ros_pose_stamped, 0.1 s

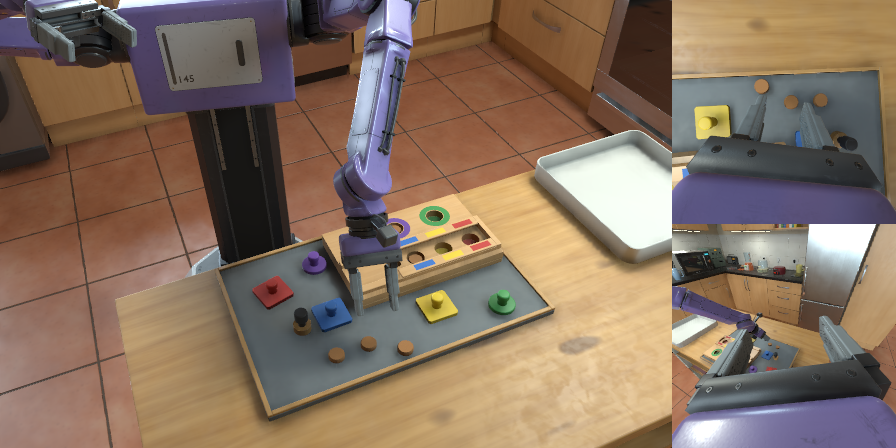R 435 -124 480, 74 65 -15, 67 -72 18, 94. L 679 258 92, 54 2 -84, 4 -100 0, 48. Camera 1353 145 901, -74 6 -67, 12 99 -4
right_pose: {position: {x: 0.4350, y: -0.1238, z: 0.4799}, orientation: {x: -0.681, y: -0.334, z: -0.628, w: 0.173}}
right_gripper: {position: 0.0940}
left_pose: {position: {x: 0.6789, y: 0.2577, z: 0.0920}, orientation: {x: -0.960, y: -0.019, z: -0.279, w: 0.006}}
left_gripper: {position: 0.0479}

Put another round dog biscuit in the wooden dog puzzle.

right_pose: {position: {x: 0.4347, y: -0.1241, z: 0.4800}, orientation: {x: -0.681, y: -0.334, z: -0.629, w: 0.173}}
left_pose: {position: {x: 0.7040, y: 0.2413, z: 0.0768}, orientation: {x: -0.960, y: -0.015, z: -0.279, w: 0.002}}
